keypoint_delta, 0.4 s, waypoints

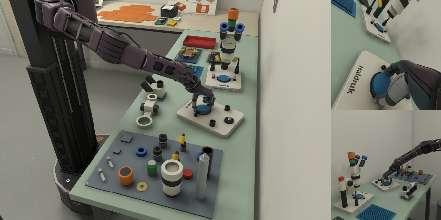R 153 619 877, 5 99 -11, 88 1 48, 53, tips 13 7 104, 20 72 105, 5 73 105, -9 36 47, -18 35 43. Base. Camera 651, 0 59 81, 100 0 0

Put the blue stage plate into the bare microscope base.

R500501500489499494511499506t500492500i500508500m500508500r500500501l500500501 B500500500
